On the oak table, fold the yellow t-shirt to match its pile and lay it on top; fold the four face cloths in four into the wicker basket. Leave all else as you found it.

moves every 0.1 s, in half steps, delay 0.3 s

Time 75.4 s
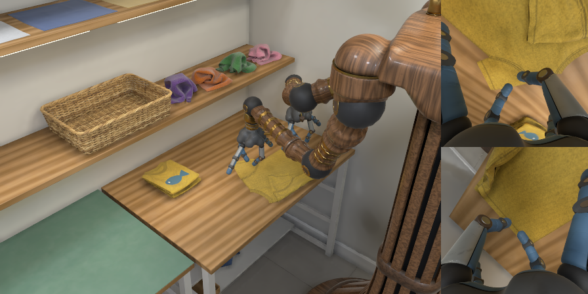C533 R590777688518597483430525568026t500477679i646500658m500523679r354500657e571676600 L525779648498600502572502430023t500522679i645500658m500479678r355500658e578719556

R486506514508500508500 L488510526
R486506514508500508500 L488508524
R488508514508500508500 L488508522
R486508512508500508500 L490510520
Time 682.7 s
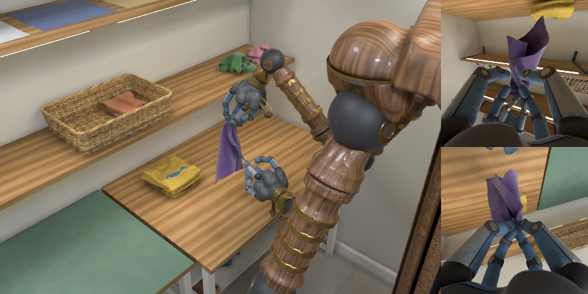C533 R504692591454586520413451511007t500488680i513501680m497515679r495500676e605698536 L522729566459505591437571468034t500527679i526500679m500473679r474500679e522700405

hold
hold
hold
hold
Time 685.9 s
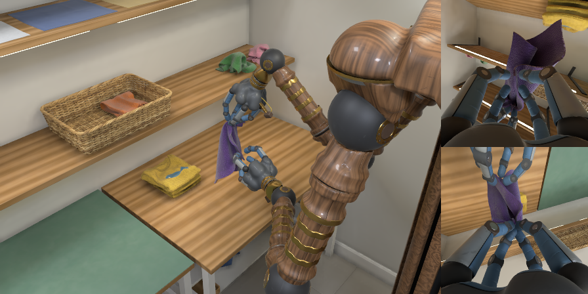C533 R504692591454586521413451511007t500488680i513501680m497515679r495500676e605698536 L514729582459505591454586475034t500527679i526500679m500473679r474500679e532705416

hold
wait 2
L500498498
hold
L502498496
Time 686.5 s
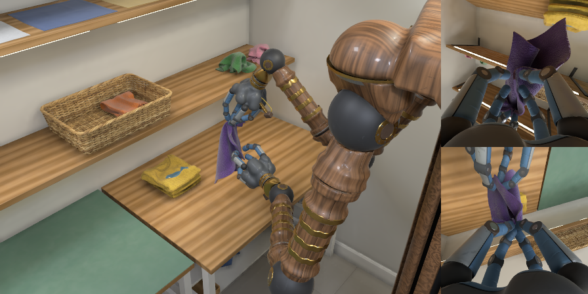C533 R504692591454586520413451511007t500488680i513501680m497515679r495500676e605698536 L513729585459505591454585475034t500527679i526500679m500473679r474500679e535706419

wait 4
Lt500496500i496500500m500504500r503500500
Lt500494500i495500500m500505500r504500500
Lm500505500r505500500
Lt500494500i495500500m500505500r505500500
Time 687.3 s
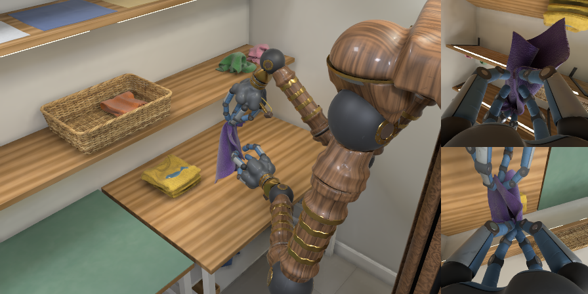C533 R504692591454586520413451511007t500488680i513501680m497515679r495500676e605698536 L513729585459505591454585475034t500527679i526500679m500473679r474500679e534706418

Lt500494500i495500500m500505500r505500500
Lt500494500i495500500m500505500r505500500
Lt500494500i494500500m500505500r505500500
Lt500494500i494500500m500506500r505500500
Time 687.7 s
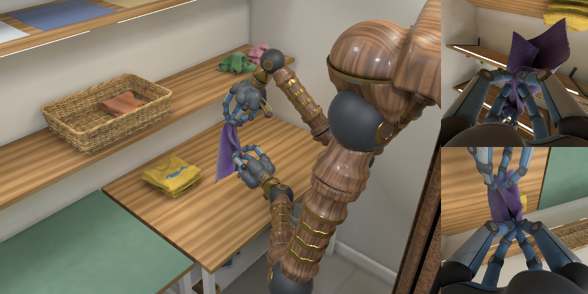C533 R504692591454586520413451511007t500488680i513501680m497515679r495500676e605698536 L513729585459505591454585475021t500519679i521500679m500479679r479500679e534706418

Lt500494500i494500500m500506500r505500500
Lt500493499i493500499m500506500r506500500
Lt500491498i497501498m500507499r507500499
Lt500490499m500508499r508499499
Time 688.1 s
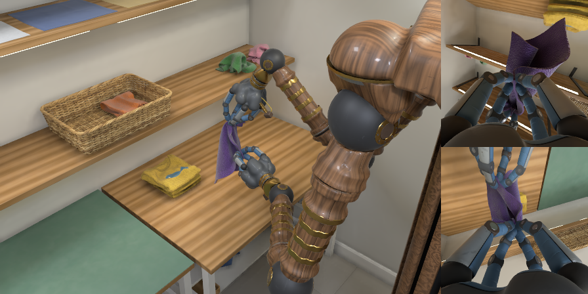C533 R504692591454586520413451511007t500488680i513501680m497515679r495500676e605698536 L513729585459505591454585475009t500514680i516500680m500485680r484500679e534706418

Lt500493499m499510500r509499499
Lt500497497i496503498m499508499r511499500
Lm498505496r512499498
Lt500483492i483502491m498522487r520498487
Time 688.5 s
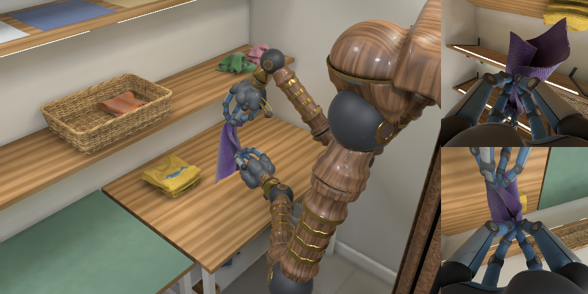C533 R504692591454586520413451511007t500488680i513501680m497515679r495500676e605698536 L513729585459505591454585475003t500509682i517497681m501486682r486501682e534706418

Lt500470484i467501478m498539473r537498471
Lt500460474i455502463m497552458r548498454
Lt500461472i454503462m497553456r549500455
Li456504463r548500457
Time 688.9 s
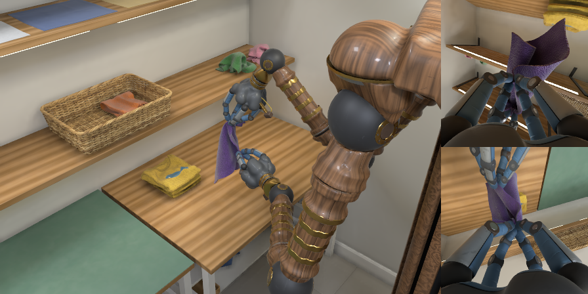C533 R504692591454586520413451511007t500488680i513501680m497515679r495500676e605698536 L513729585459505591454585475002t500509682i516497680m503488683r488501684e534706418

Lt500462473
hold
hold
hold
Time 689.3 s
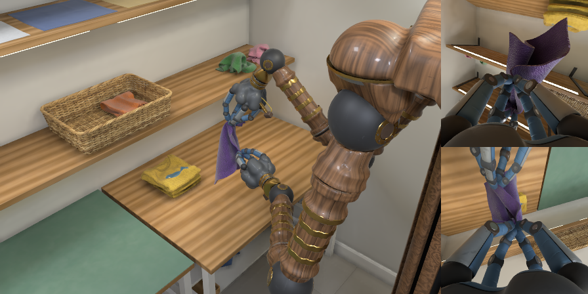C533 R504692591454586520413451511007t500488680i513501680m497515679r495500676e605698536 L513729585459505591454585475000t500507682i513496679m503487683r489500682e534706418

Lm497554456
hold
hold
hold
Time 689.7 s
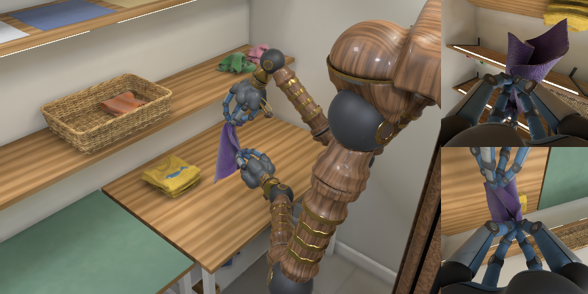C533 R504692591454586520413451511007t500488680i513501680m497515679r495500676e605698536 L513729585459505591454585475000t500507682i513496679m503487683r489500682e534706418

hold
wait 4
R508500502502498500500 L496496494496500504500
R514500506504496502500 L490492490494500508500e496498492
R518502508504496504500 L486490486492500510500e492496490
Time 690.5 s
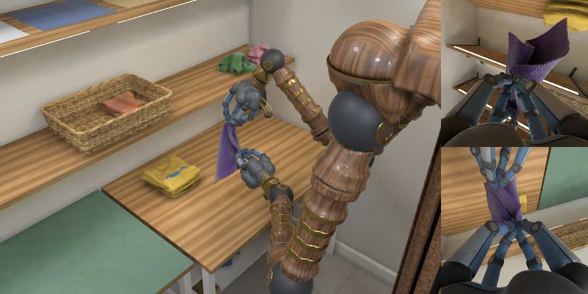C533 R504692591454586520413451511007t500488680i513501680m497515679r495500676e605698536 L513729585459505591454585475000t500507682i513496679m503488683r489500682e534706418

R522502508504496504500 L486490484492500512500
R522502508506496506500 L484488482492500512500
R522504510506496506500 L482488482490500512500
R522508510508494506500 L482486482488500514500
